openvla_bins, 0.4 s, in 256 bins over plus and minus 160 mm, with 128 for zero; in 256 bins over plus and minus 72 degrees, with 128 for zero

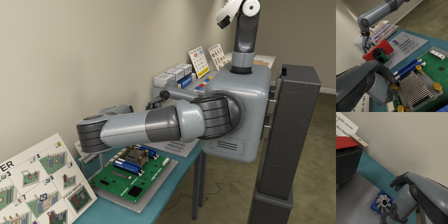R -82 16 1480, 0 91 42, -89 -19 41, 76, tips 17 0 123, 28 93 125, 6 93 125, -13 41 67. L -182 159 1118, -2 91 40, -43 36 -83, 18, tips 17 -29 123, 25 -64 125, 6 -64 125, -13 -41 66. Base. Camera 702, 0 -90 -43

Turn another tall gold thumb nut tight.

127 128 128 128 128 128 201 128 128 128 128 128 128 128 128 128 128 128 128 129 128 128 130 77 107 48 128 128 128 128 128 128 128 128 128 128 128 128 128 128 128
